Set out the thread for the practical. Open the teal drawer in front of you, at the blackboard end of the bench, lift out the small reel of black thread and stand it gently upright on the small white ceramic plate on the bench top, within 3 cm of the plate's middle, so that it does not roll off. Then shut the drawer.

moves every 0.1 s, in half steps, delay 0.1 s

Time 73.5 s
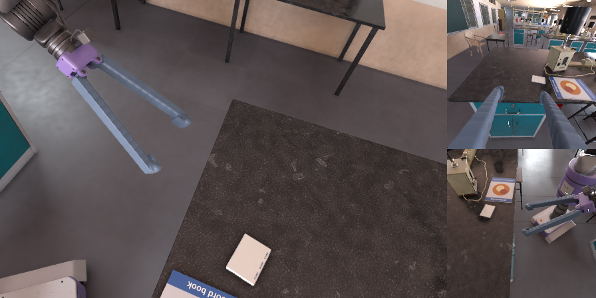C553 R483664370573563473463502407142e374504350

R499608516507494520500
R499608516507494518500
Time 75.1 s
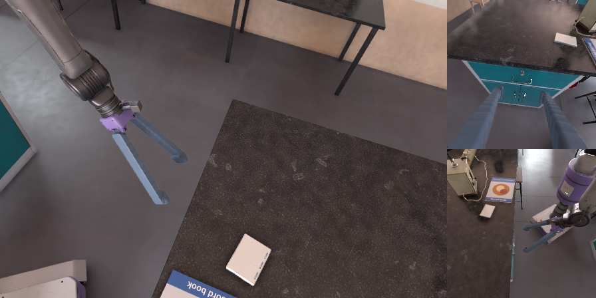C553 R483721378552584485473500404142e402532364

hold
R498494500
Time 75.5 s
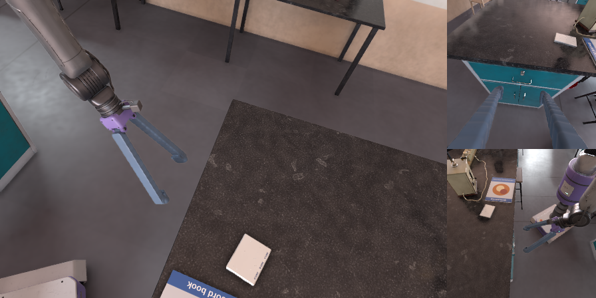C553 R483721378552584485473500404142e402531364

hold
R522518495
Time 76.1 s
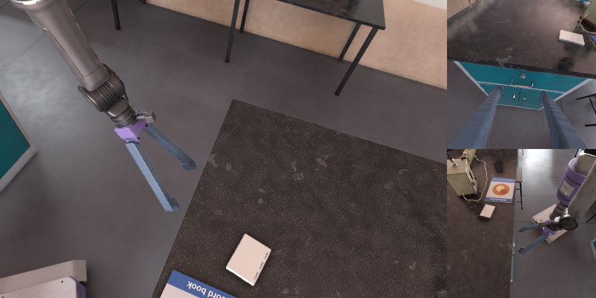C553 R493731376552584485472499404142e410539364

R549544489
R544540491
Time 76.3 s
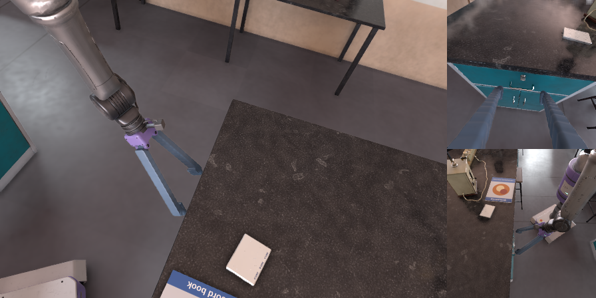C553 R499736375551584485472499404142e415544364

R538532492
R526526492
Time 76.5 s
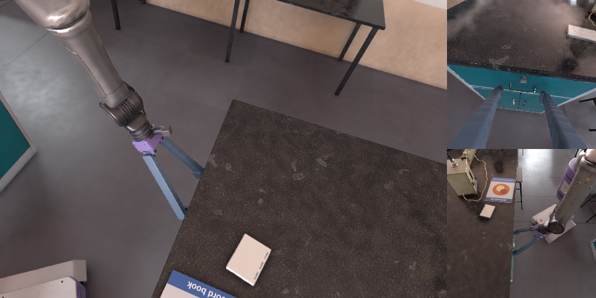C553 R503741374552584485472499404142e420549364

R518518495
R508508496500500498500
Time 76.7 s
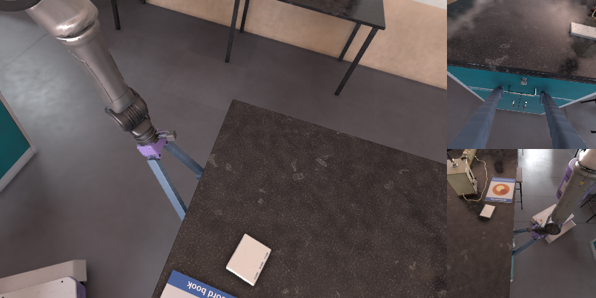C553 R506744373552584485472500404142e423552363

hold
hold
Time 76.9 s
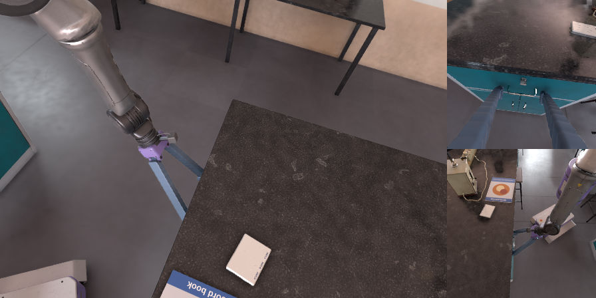C553 R507744373552584485472500404142e424554363

R498494500500500500460
R498496500500500500460
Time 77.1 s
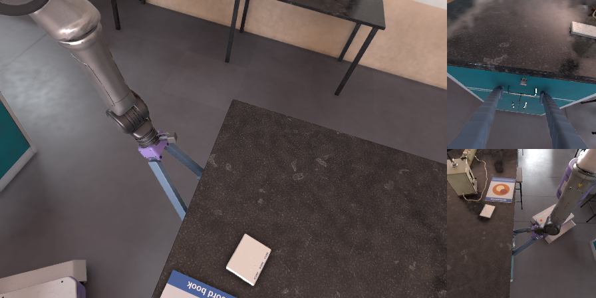C553 R507744373552584485472500404142e424554364

R498496500500500500460
R498496500500500498460
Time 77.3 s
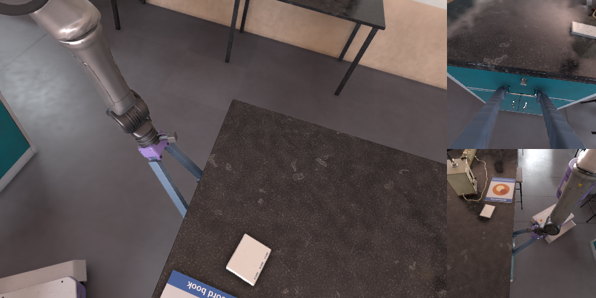C553 R507744373552584485472500404113e424554364

R500496500500500500490
R500496500500500500490
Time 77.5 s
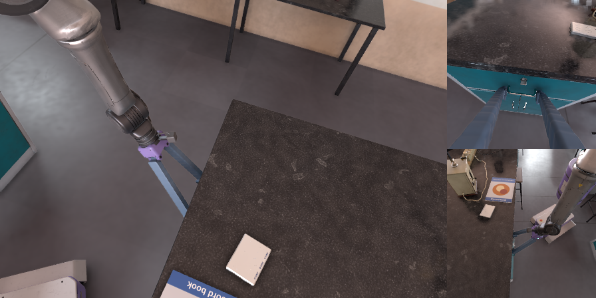C553 R507744373553584485472500404113e423554364

R500496500500500500490
hold
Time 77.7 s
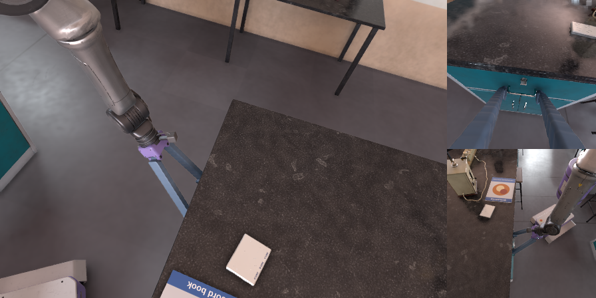C553 R507744373552584485472500404113e423554364

hold
hold
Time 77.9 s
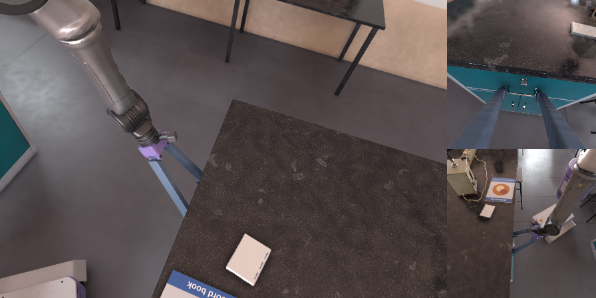C553 R507744373552584484472499404113e423554364

hold
R488498503
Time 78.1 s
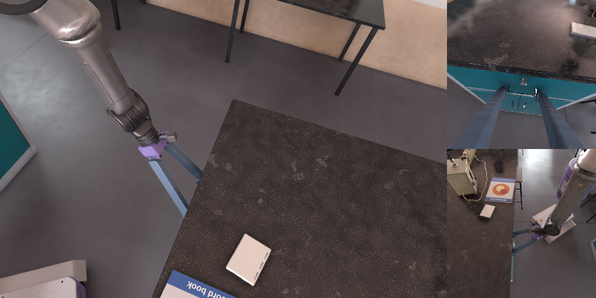C553 R507744373552584484472499404113e423554364

R472498508
R443498516
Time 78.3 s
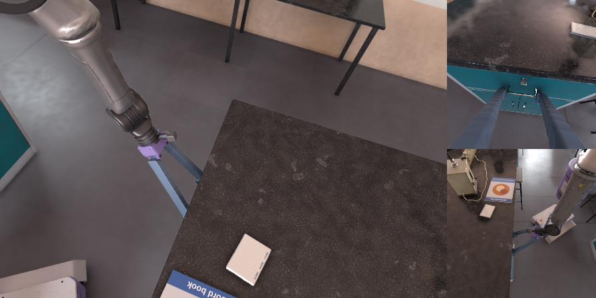C553 R506744373552584484472499404113e423554364

R415500523
R402500528
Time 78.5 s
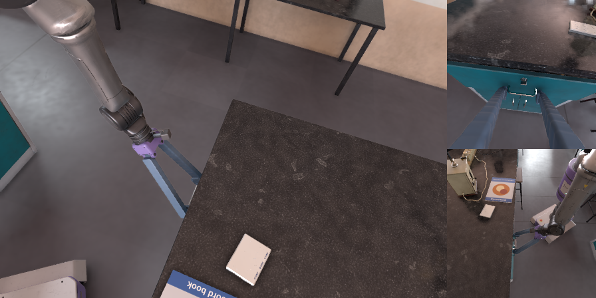C553 R500744375552584485472500404113e421553366

R402500528
R402500528
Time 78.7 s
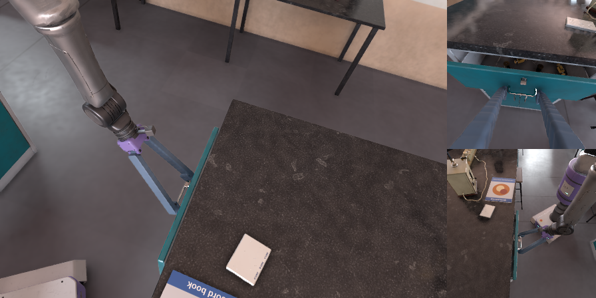C553 R489744378554583485472501404112e415552371

R398502529
R396502529500500502500
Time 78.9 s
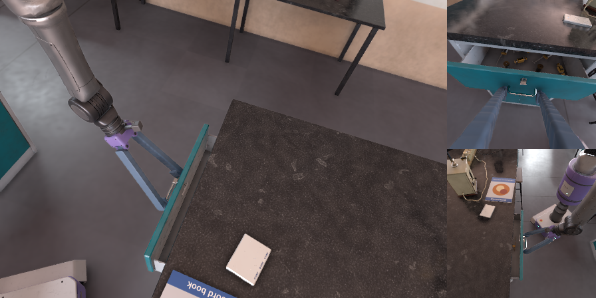C553 R479744381553583485472500404112e409551375

R396502529
R396502529
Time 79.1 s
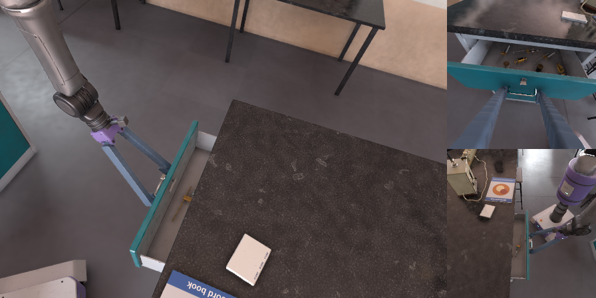C553 R468743384553583485472501404112e401550380

R398504529
R398504529
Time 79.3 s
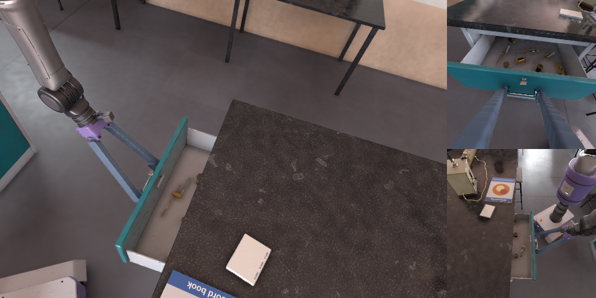C553 R458743387553583485472500404112e394549385

R400504528
R401504526
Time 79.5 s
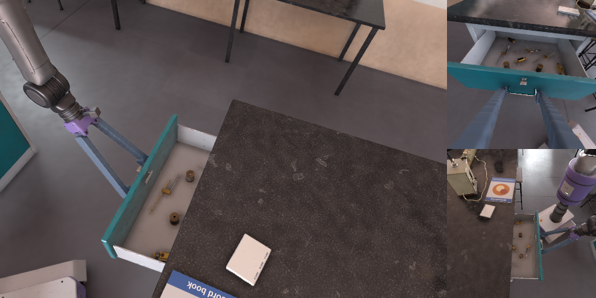C553 R447743390553583485472501404112e386549389

R407504524
R427504519
